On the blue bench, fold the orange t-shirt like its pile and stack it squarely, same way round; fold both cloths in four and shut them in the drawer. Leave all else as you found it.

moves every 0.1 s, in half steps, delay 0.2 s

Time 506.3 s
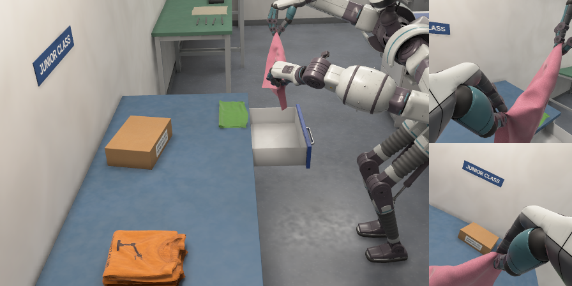C529 R562643735469593483405468501000t521550654i525565655m507560654e597629856 L561676685499573568590531469000t521449651i529432654m506435652e685670590

Lt501514501i501486500m500486501
Lt501525502i500485500m500480501
Lt501527502i500479501
Lt500516501i500486501m500487501
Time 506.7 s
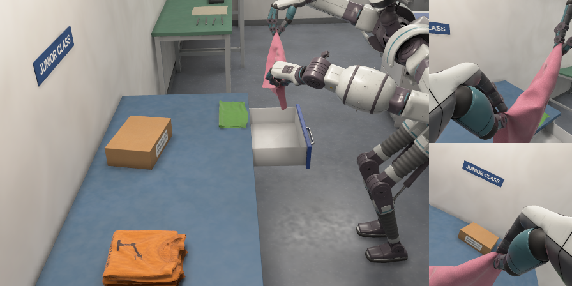C529 R562643735469593483405468501000t521550654i525565655m507560654e597629856 L561676685499573568590531469007t521454651i530427653m506426653e685670590

hold
hold
hold
hold
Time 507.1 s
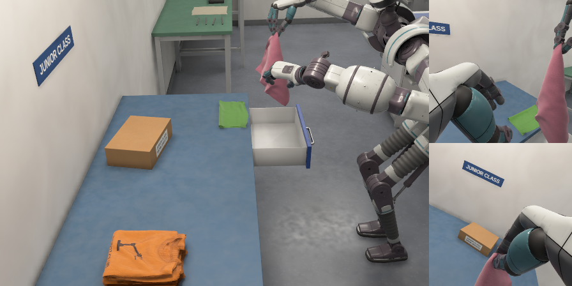C529 R562643735469593483405468501000t521550654i525565655m507560654e597629856 L561676685499573568590531469046t522475653i530409654m506410654e685670590

hold
hold
hold
hold
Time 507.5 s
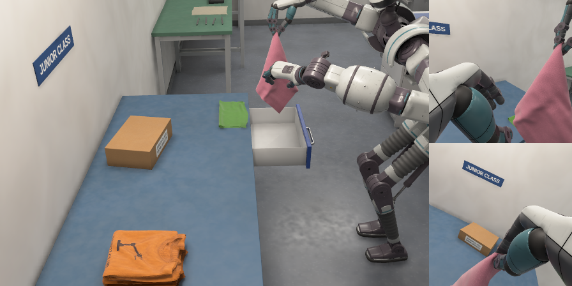C529 R562643735469593483405468501000t521550654i525565655m507560654e597629856 L561676685499573568590531469046t522476653i530409654m506410654e685670590

L500502498
L500504488504498498500
L502506478508498494500
R500500500 L502514468512500490500
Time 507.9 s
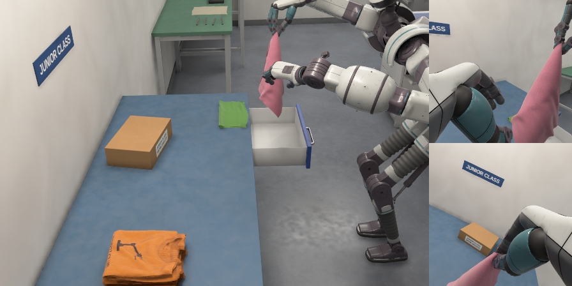C529 R562643735469593483405468501000t521550654i525565655m507560654e597629856 L561676684499572569590531469046t522476653i530409654m506410654e686669590

L502522468518500488500
L500530480522498488500
L498536494524496490500
L498542502526496490500
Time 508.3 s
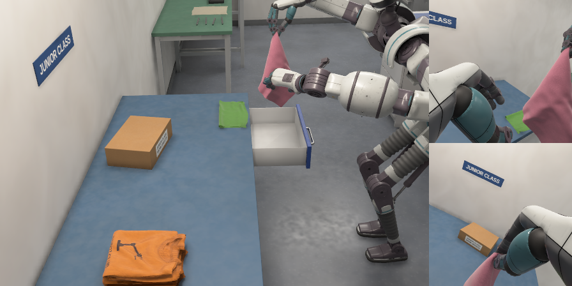C529 R562643735469593483405468501000t521550654i525565655m507560654e597629856 L562680678504563577593527473046t522476653i530409654m506410654e689666590

L498546506526496490500
L498548510524496490500
L498544514520498490500
L498530514514498494500
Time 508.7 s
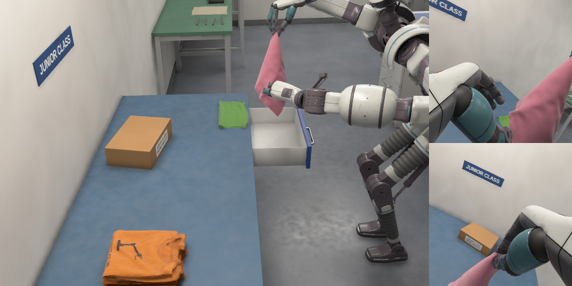C529 R562643735469593483405468501000t521550654i525565655m507560654e597629856 L561687680506550587595525480046t522476653i530409654m506410654e690666590

L500516510
Re500500502 L500508506504500498500e500516500
L500508504504500498500e502520500
L500512504504500498500e502522500
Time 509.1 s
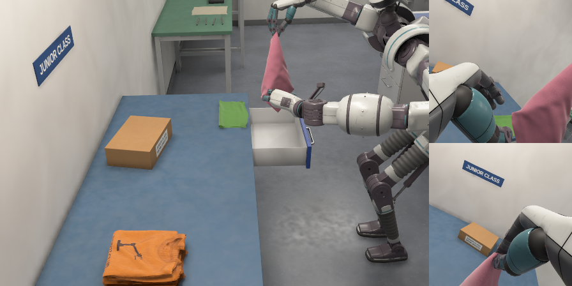C529 R561643735469593483405468501000t521550654i525565655m507560654e597629856 L561693682506542591596523483046t522476653i530409654m506410654e689669590

L500510504504500498500e498522502
L498510506504500498500
L500512508506498498500
L500512508
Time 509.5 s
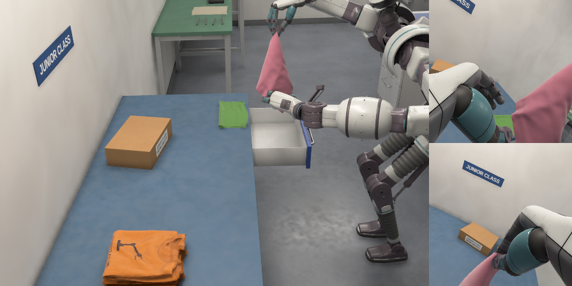C529 R562643735469593483405468501000t521550654i525565655m507560654e597629856 L561695683507539592596521483046t522476653i530409654m506410654e688674590

L500506504
hold
hold
hold
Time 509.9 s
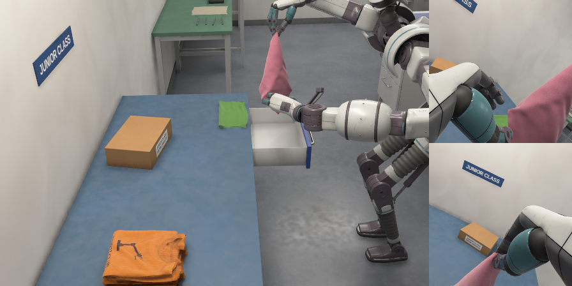C529 R562643735469593483405468501000t521550654i525565655m507560654e597629856 L561696684507537593597521485046t522476653i530409654m506410654e688675590

hold
hold
hold
hold
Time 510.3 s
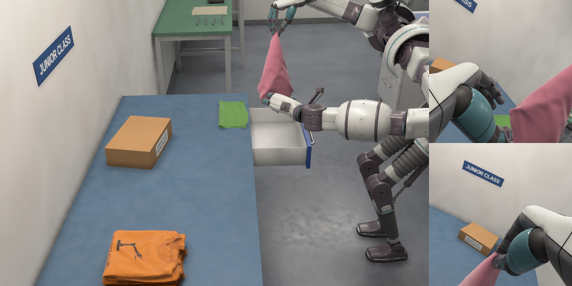C529 R562643735469593483405468501000t521550654i525565655m507560654e597629856 L561696684507537593597521485046t522476653i530409654m506410654e688675590

hold
hold
hold
hold
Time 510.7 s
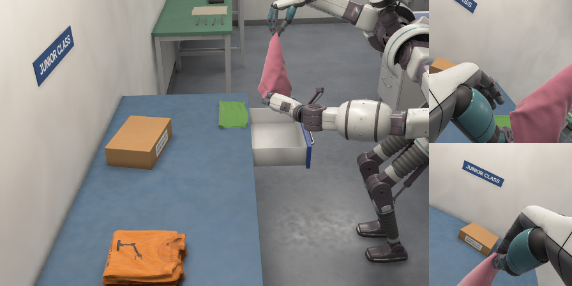C529 R562643735469593483405468501000t521550654i525565655m507560654e597629856 L561696684507537593597521485046t522476653i530409654m506410654e688675590

hold
hold
hold
hold
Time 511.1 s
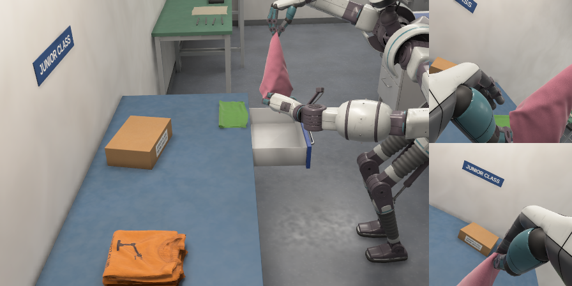C529 R562643735469593483405468501000t521550654i525565655m507560654e597629856 L561696684507537593597521485046t522476653i530409654m506410654e688675590

hold
hold
hold
hold
